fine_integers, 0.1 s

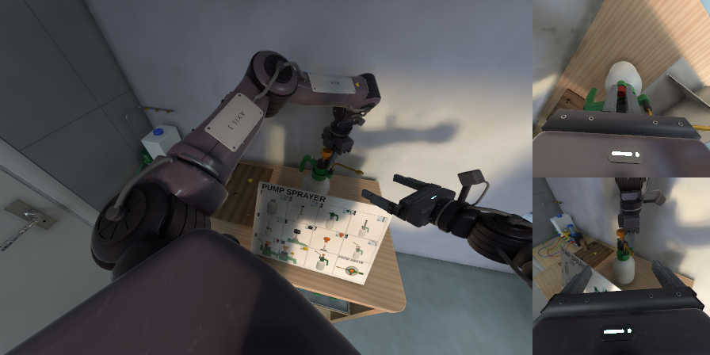R 533 72 348, 25 90 -37, 96 -27 0, 110. L 635 278 242, 2 0 -100, -34 -94 -1, 13. Base. Head 48 48. Camera 102 56 715, 44 50 -74, 75 -67 0
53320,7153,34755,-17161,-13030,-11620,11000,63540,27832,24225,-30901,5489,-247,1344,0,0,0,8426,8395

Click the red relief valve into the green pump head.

53686,7271,34635,-17194,-13030,-11579,11000,63420,27892,22814,-30930,5554,-30,677,3,-5,-3,8404,8388
